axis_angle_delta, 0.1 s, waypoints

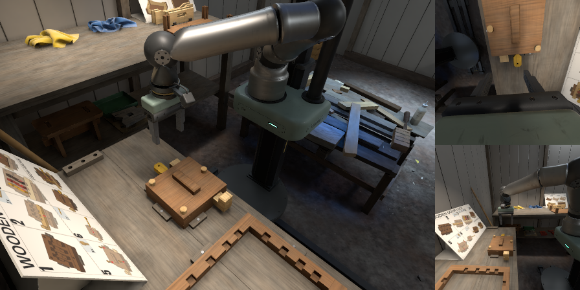R 550 33 145, 0 1 -100, 100 0 0, 70. Base. Camera 911 508 622, -58 -49 -66, -68 73 6

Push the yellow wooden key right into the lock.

position: -0.8 0.0 1.2; rotation: -0.65 -0.23 0.72 0.7
base: 0.0 0.0 0.0
